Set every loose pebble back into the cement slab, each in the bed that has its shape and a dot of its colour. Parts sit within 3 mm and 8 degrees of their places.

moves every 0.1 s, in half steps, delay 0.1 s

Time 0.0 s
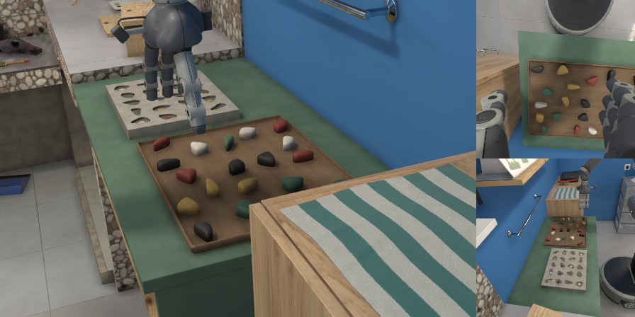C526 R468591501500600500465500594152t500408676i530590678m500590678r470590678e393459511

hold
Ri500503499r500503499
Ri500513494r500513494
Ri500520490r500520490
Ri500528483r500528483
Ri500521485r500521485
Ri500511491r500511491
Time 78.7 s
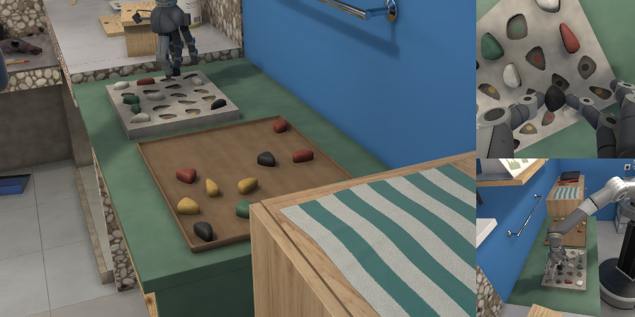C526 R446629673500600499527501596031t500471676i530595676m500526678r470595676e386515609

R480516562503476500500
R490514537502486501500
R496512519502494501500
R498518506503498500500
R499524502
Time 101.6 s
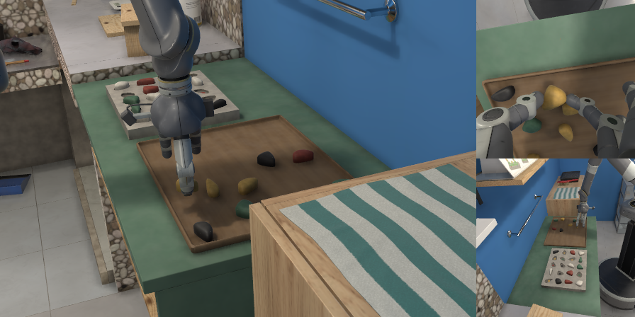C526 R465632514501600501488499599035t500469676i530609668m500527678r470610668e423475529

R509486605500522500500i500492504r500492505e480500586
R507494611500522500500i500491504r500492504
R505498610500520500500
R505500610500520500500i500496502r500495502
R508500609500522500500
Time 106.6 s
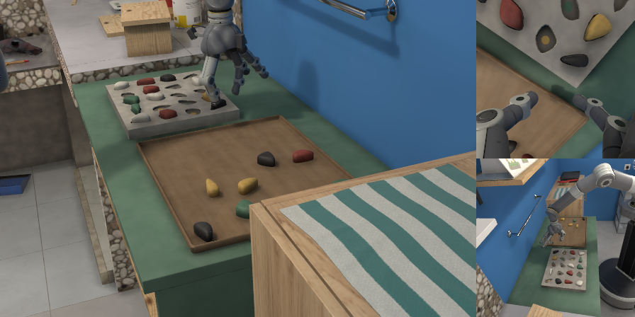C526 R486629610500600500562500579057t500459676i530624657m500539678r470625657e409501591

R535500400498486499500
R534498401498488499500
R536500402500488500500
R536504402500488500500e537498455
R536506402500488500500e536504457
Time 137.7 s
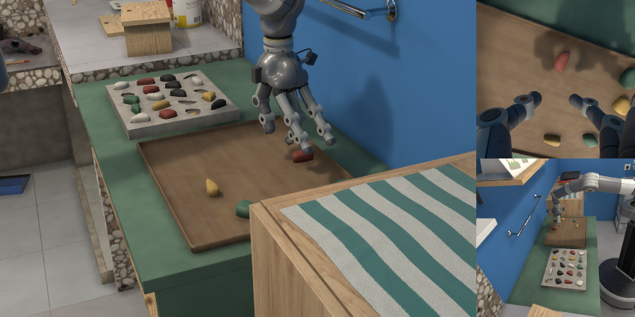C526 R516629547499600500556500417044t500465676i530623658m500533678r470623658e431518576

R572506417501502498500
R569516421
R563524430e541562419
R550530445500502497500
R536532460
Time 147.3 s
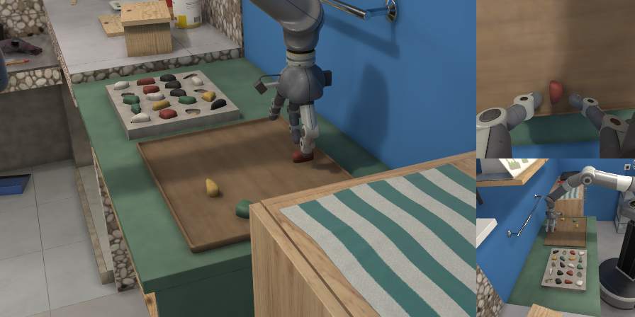C526 R526638555500600500481500598043t500465675i530625657m500532678r470623658e443516552

R500532503500500497500t500504500m500495500
R500530503t500504500m500495500
R502518501t500504500m500495500
R500508500t500504500m500495500
Rt500504501m500495500
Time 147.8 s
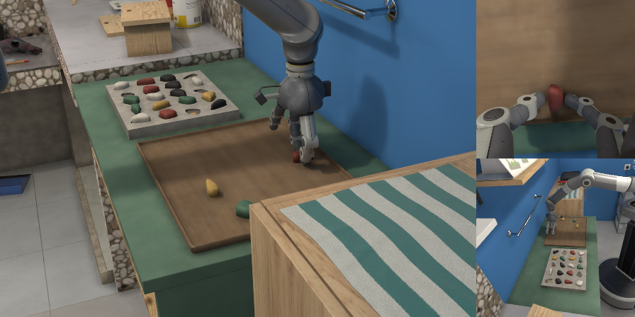C526 R526644555501600500481500598030t500471675i530625657m500524678r470623658e444519552

Rt500504501m500495500
Rt500504500m500495500
Rt500505500m500495500
Rt500502499i500499501m500496499
R500498500t500505498i500496504m500492497r500499501
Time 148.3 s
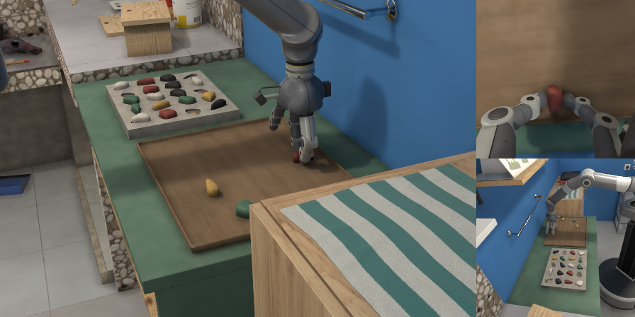C526 R526644555501600500481500598022t500475676i530625657m500520679r470623658e444520552

R500496500t500507497i500493506m500488495r500494505
R500486500t500508497i500493506m500488495r500491508
R499472502t500508497i500492506m500487495r500491507
R492456511i500492506r500492506
R484446526499504502500t500508498i500492506r500494504e478462524
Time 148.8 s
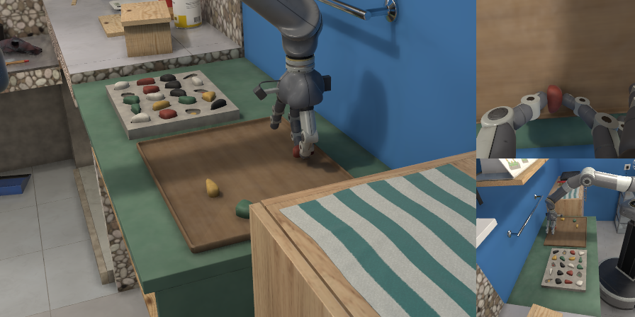C526 R526640556501600500481500598020t500476676i530616665m500519678r470613667e443517552

R472446549499510502500i500492505e470458538
R460458572499514502500i500492505r500500499e463460548
R448472593500520500500e460466560
R440486607500526500500i500493504r500503498
R437494615499528502500
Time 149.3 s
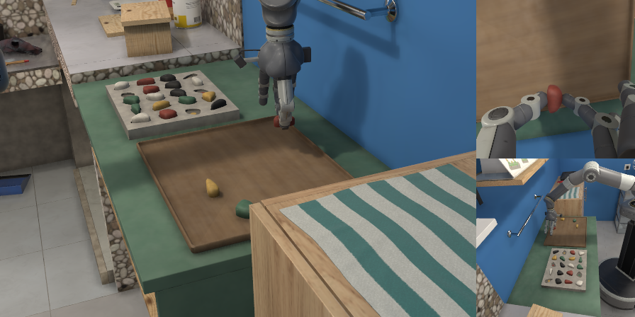C526 R516629574501600500494500600020t500476676i530605672m500519678r470603673e434506563

R437498615499528502500
R435500614499526502500
R435500614500526500500i500498501
R435500614500528500500e446506565
R435500614502528501500e444512564
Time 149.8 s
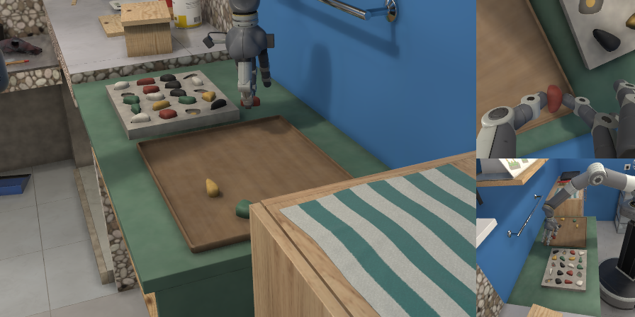C526 R498629606501600499521500598020t500476676i530599675m500519678r470604673e421503581

R437500615502526501500e446516558
R437498615500526500500
R435502614500528500500
R437504612500526500500
R440508607500526500500
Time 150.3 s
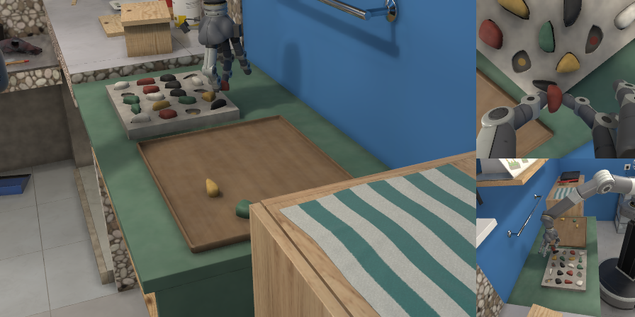C526 R480629637500600499546500589020t500476676i530599675m500519678r470604673e406508597

R446512596500524500500
R457514577502520501500
R469516557503514500500
R483514534503508500500
R491512516
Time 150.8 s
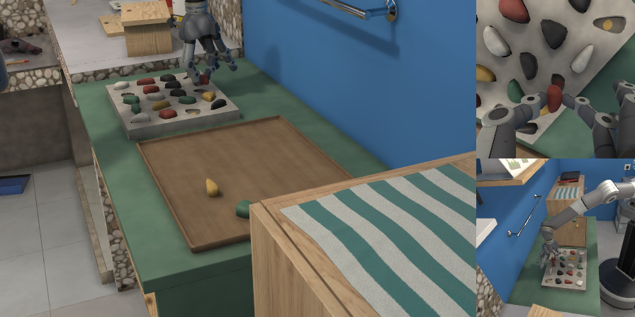C526 R468633659500600499562500578020t500476676i530599675m500519678r470604673e397518606

R498516506500502500500
R500524500
R500522500
R500514500
hold
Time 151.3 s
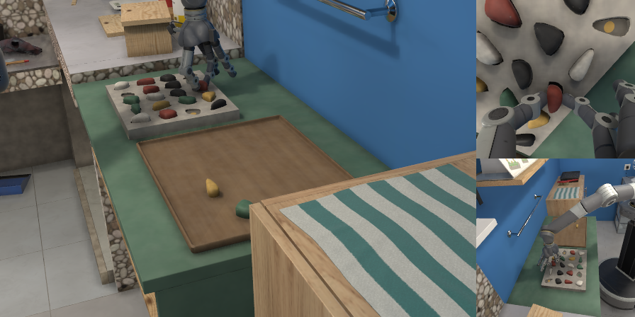C526 R467638660500600499563501578020t500476676i530599675m500519678r470604673e398523607

hold
R500500500
hold
Rt500506498i500499500m500491497r500503498
R502504501t500502499m500497499r500501499
R502508501502498501500t500499500i500501500m500501500r500501500
Rt500498500i500501500m500502500
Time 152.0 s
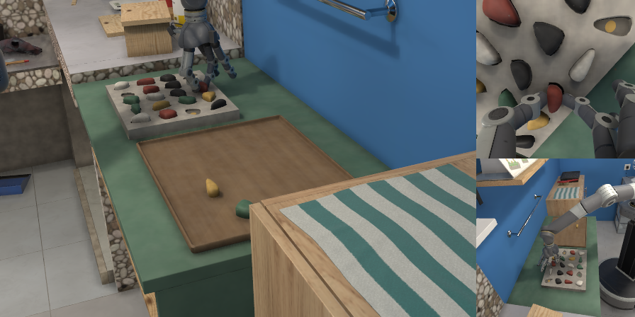C526 R467638660500600499563500578021t500476676i530598675m500519678r470603673e398524607

Rt500497500m500503500
Rt500495500m500504500r500501500
R500500500t500486500i500512492m500515500r500510493
R500494500t500481500i500519488m500520500r500512492
R501484498t500484500i500520487m500520499r500515488
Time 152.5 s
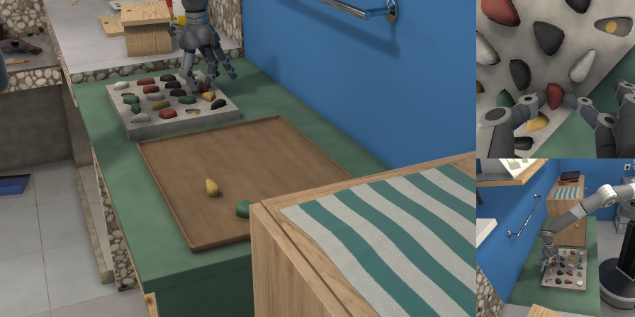C526 R467639660500600500562500578032t500470676i530601674m500525678r470606671e399524607

R505470486500502500500t500495500i500514490m500507500r500514489
R511462471500504500500t500502500i500507494m500499500r500509492
R520462448500510500500i500505496m500496500r500506495e497456488
R529470425500516500500m500497500r500505496e502454484
R540480400500522500500m500498500e512454477
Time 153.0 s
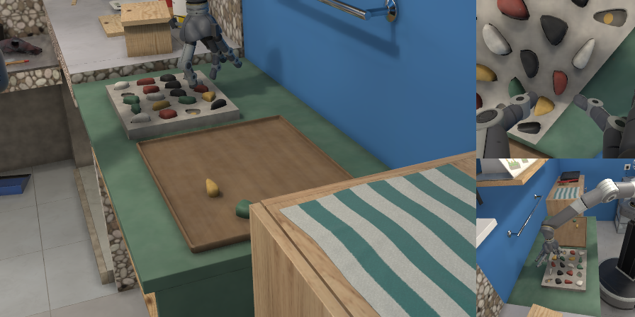C526 R470632654500600500565500576057t500459676i530623658m500539678r470617663e398516605

R546488385500526500500i500502498r500505496
R546496378499528502500r500504496
R547498376499530502500
R547500376500530500500r500504497
R547500376498528499500r500503497
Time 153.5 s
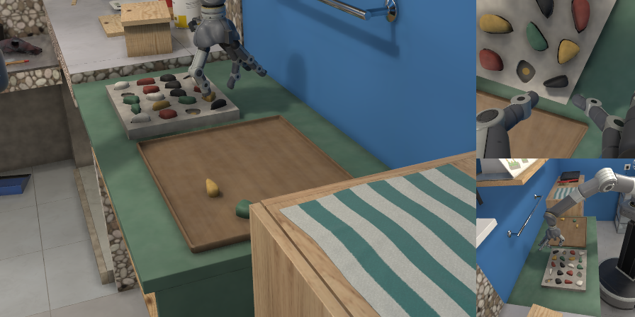C526 R482629623500600501582500557054t500460676i530623659m500537678r470621660e404505596

R548500379498528499500r500503497e534494470
R548500379499530502500
R546500378499530502500
R547500376500528500500
R546500378500528500500
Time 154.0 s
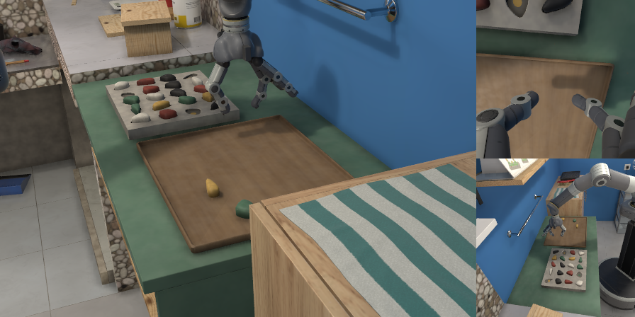C526 R495629589500600500595500532054t500460676i530623659m500537678r470624657e415502586

R548498379500530500500
R548500379498530499500
R547500376498528499500e545520454
R546500378500528500500e546524449
R548500379500528500500e548526443
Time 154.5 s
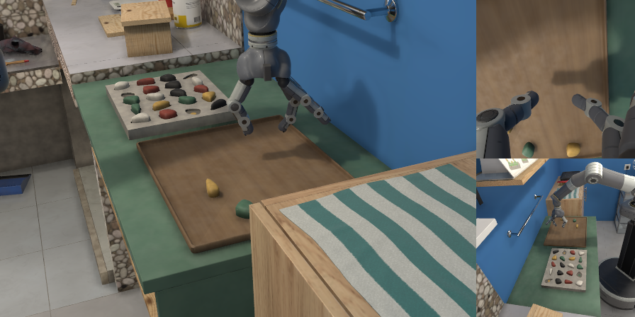C526 R508629556500600500600500505054t500460676i530623659m500537678r470624657e428505573

R546502378500530500500e546528439
R545506379500530500500
R544514384500526497500
R540524396500524497500
R531530419500522497500
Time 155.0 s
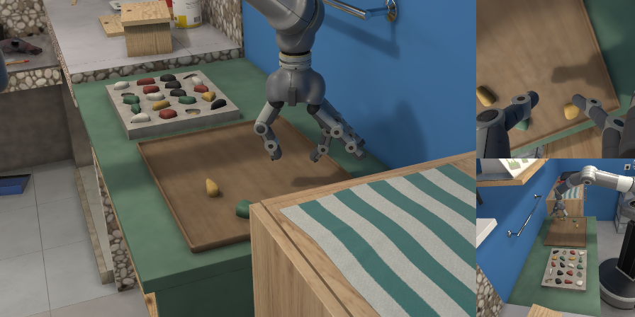C526 R521630523500600500598500478054t500460676i530623659m500537678r470624657e441514556

R523532440498516499500
R513528465500510500500
R507520483
R503508492500500497500
hold
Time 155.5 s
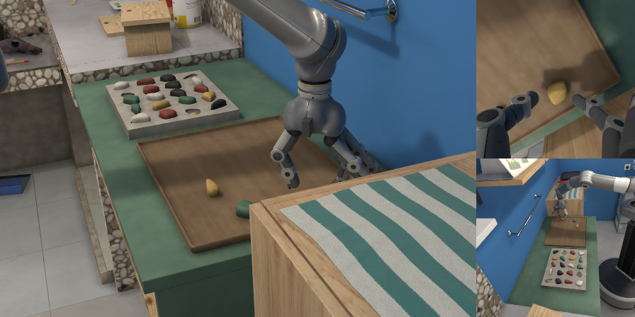C526 R527638508499600500594501465054t500460676i530623659m500537678r470624657e447524545

hold
hold
R500518503500502500500t500504500i500502498m500496500
R500534503t500505500m500495500
R500532500t500505500m500495500
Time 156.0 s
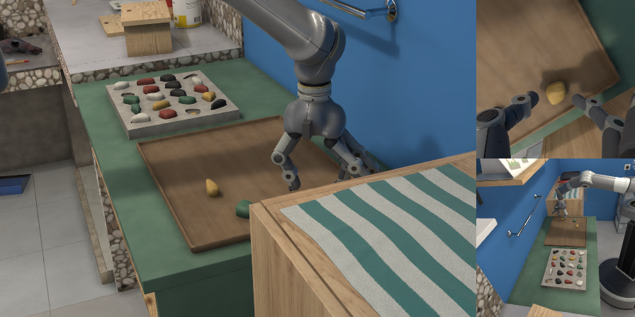C526 R527639508500600500594500465053t500461676i530623659m500537678r470624657e447525545

R500518500t500505500m500495500
R500508500t500505500m500495500
Rt500505500m500495500
Rt500505500m500495500
Rt500505500m500495500
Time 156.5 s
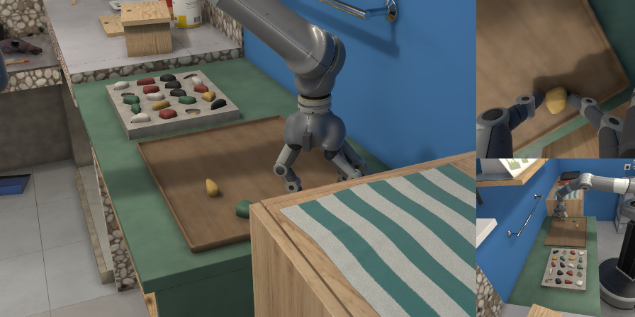C526 R527644508500600500594500465038t500468676i530622659m500529678r470624657e448528544

Rt500502500m500501500
Rt500503499i500502498m500496499r500499501
R500498500t500505498i500499501m500491497r500494505
R500494500t500507497i500494505m500487496r500493506
R500484500t500507498i500492507r500492506
R499472502t500507498i500491507m500488497r500492506
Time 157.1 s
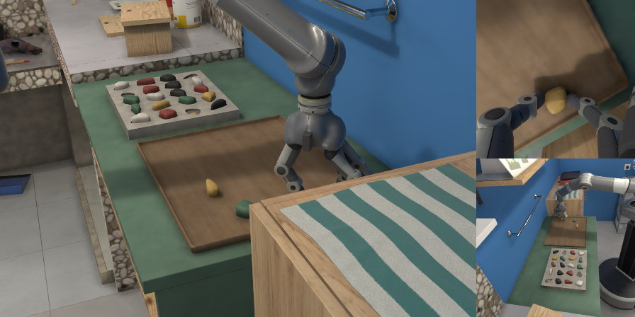C526 R527644508500600500594500465033t500471676i530620661m500527678r470620661e448528544

R493456513500502500500i500493505r500492506e488470521
R486446527500506500500i500495503r500492505e480458535
R472448549500516500500i500497502r500492505e474456553
R463456569499526502500r500492505e465458569
R451472593499538502500r500492505
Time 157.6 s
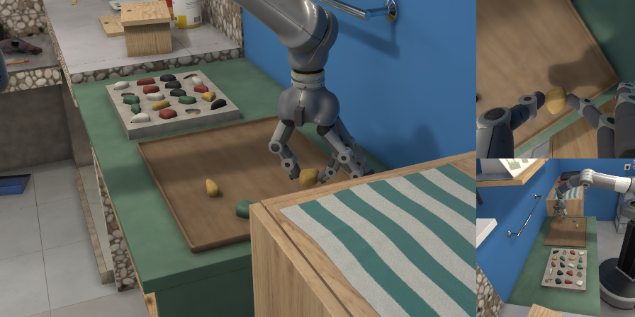C526 R524633514501600500591499459032t500471675i530605672m500527678r470608669e444519552

R443486607499546502500r500492505
R438494613499550502500
R438498613502550501500
R437500612502548501500e434498588
R439500612499548502500
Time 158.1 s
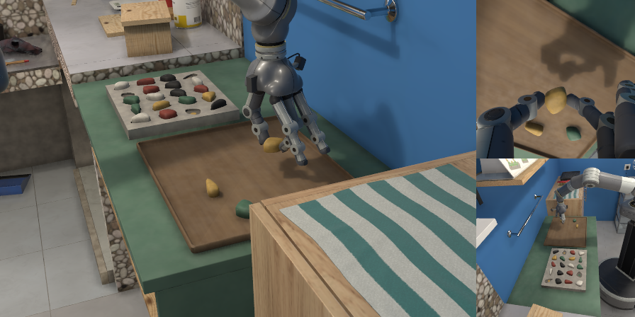C526 R508629542501600500566499425032t500471675i530606672m500526678r470598675e429511576

R438500613499548502500
R438500613502550501500
R438500610502550501500
R441502610500548503500
R439502612499548502500e417524561
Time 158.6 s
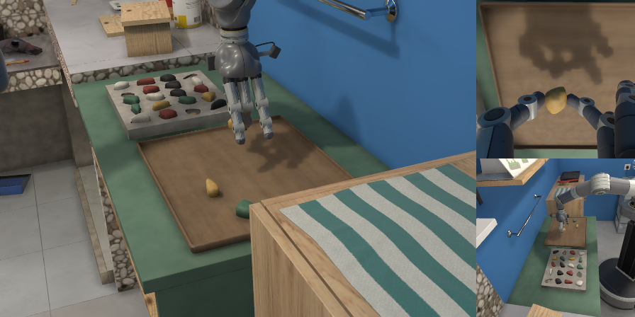C526 R491628572501600500524500403032t500471675i530606672m500526678r470598676e408512597

R439500612500550500500e415528557
R437502612500548500500e416528548
R441504610502548501500e423528538
R444508605502548501500e429534533
R450512594500544500500
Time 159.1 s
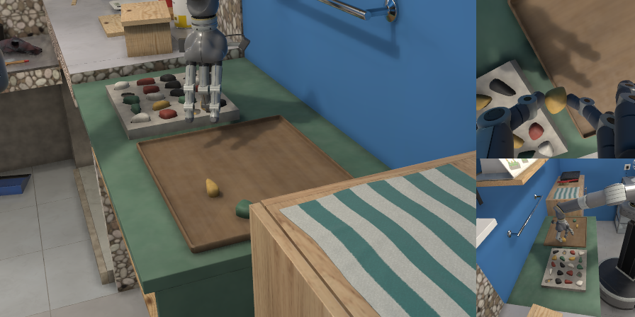C526 R474629603500600500477500403032t500471675i530606672m500526678r470598676e384519611

R458514576500534500500
R470516555502526501500
R484514533502516501500
R491512516500508500500
R495516506
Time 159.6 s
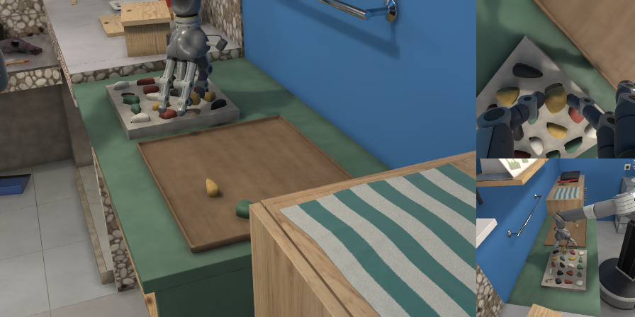C526 R464633622500600500449500414032t500471675i530606672m500526678r470598676e373527616

R499522502
R501522498
R500516500
hold
hold
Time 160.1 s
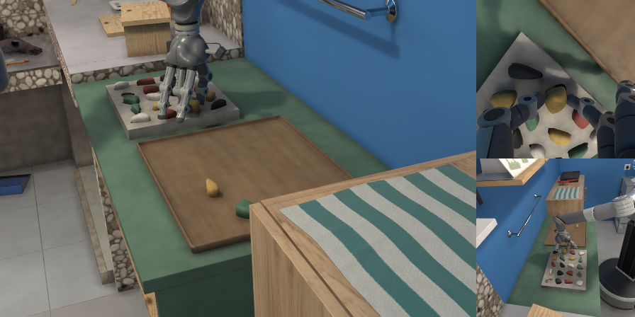C526 R464638623500600499448500415032t500471675i530606672m500526678r470598676e373531617

R501500498
hold
hold
hold
R497504500502498501500t500504499i500501499m500494498
R497506500502496501500t500499500i500501500m500499500
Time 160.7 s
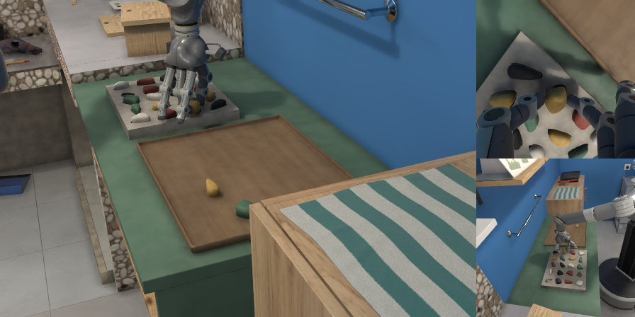C526 R464638623500600500448500414032t500471675i530606672m500526678r470598676e373531617

R497504500501496498500t500498500i500501500m500501500
Rt500497500m500503500
R500500500500500500500t500497500m500504500
Rt500492500i500505497m500509500r500508496
R500492500i500512491m500509500r500515491
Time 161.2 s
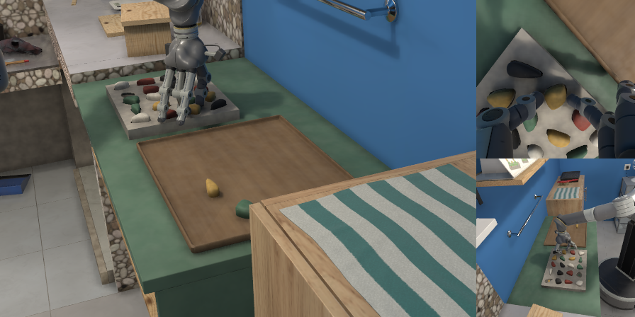C526 R463639623500600500450500413038t500468676i530605672m500529678r470598676e373531617

R500482497t500494500i500509494m500508500r500514491
R501470488i500512490m500504500r500511492
R505464476500502500500i500510492m500501500r500512491
R511464454500508500500i500508493r500511491
R518470434500514500500i500505496r500508493e515482493
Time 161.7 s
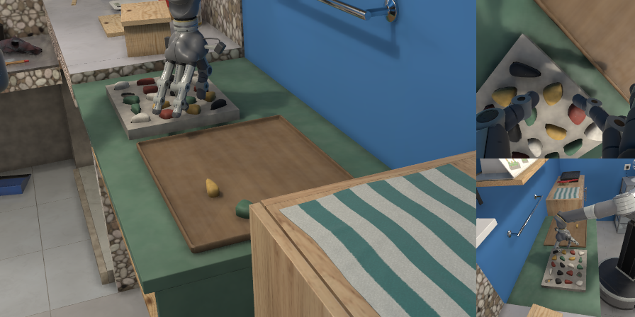C526 R464633620500600500450501414054t500461676i530620661m500538678r470616664e372526616

R523480413499520502500
R525490400499522502500i500503497r500505496
R526496395500524500500i500502498
R525498393500524500500r500504496
R525500393500524500500i500503497r500501499
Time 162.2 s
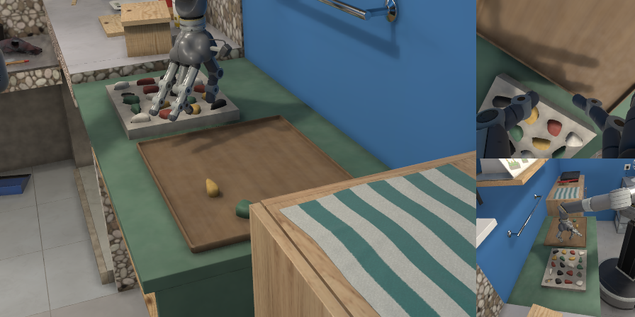C526 R470629596500600501435501424054t500461676i530623659m500538678r470624658e380522614

R525500393500524500500i500503497e552506483
R525500393499524502500e557508479
R524500394497526500500
R525500393498526499500
R525500393500524500500
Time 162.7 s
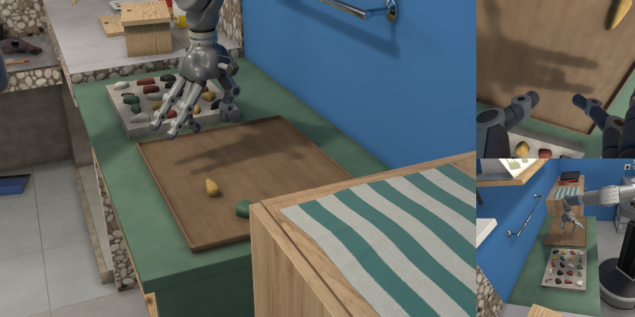C526 R477628567500600501419500442054t500461676i530622659m500538678r470625657e395522608

R527500394500524500500
R527500394498524499500
R524500394498524499500
R524500394500524500500e564516452
R527502394500524500500
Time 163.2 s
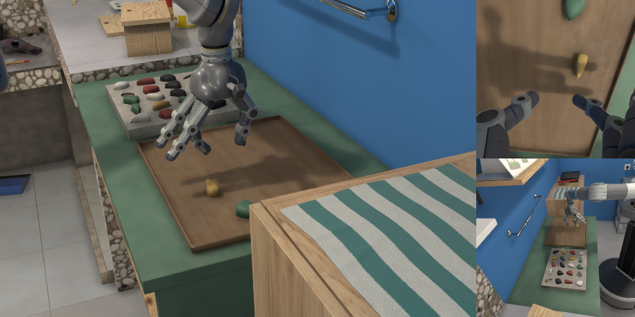C526 R484629538500600500407500462054t500461676i530622659m500538678r470625657e414523597

R526506395500524500500
R522514400498524499500
R520522411498522499500
R516530430498516499500
R513532448498512499500
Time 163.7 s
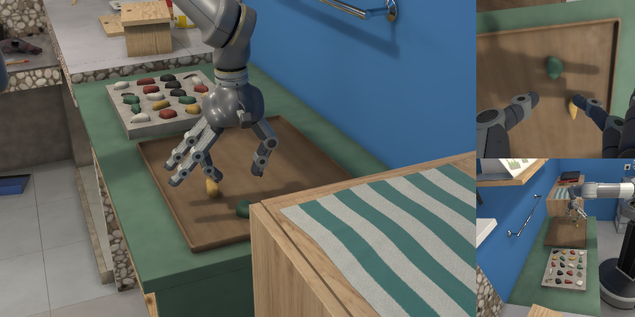C526 R491632510500600500401500484054t500461676i530622659m500538678r470625657e431529581

R508528469498508499500
R504518484
R500510493501502498500
hold
hold
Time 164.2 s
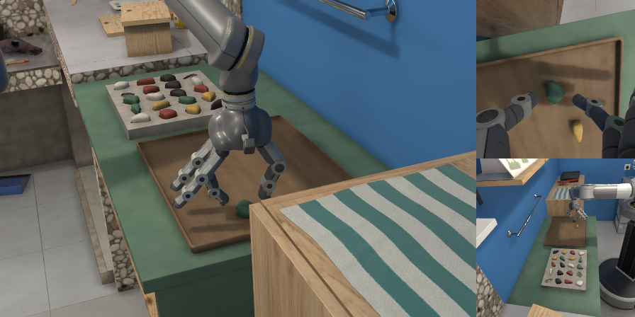C526 R493638502500600501400500491054t500461676i530622659m500538678r470625657e436534574

hold
R500516503497500500500t500505500i500502498m500495500
R500532503
R500530503m500495500
R500518500t500505500i500503497m500495500
